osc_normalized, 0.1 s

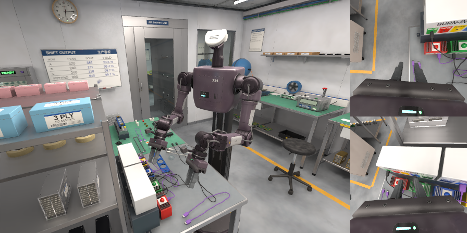R 566 -98 236, 61 11 -79, -11 -97 -22, 30. L 574 153 234, 46 -4 -89, -48 -85 -21, 30. Base. Camera 1069 484 790, -72 -59 -36, -63 78 -2

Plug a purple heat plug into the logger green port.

[0.000, 0.000, 0.000, 0.000, 0.000, 0.000, 0.46, 0.000, 0.000, 0.000, 0.000, 0.000, 0.000, 0.46, 0.040, 0.003, 0.076]
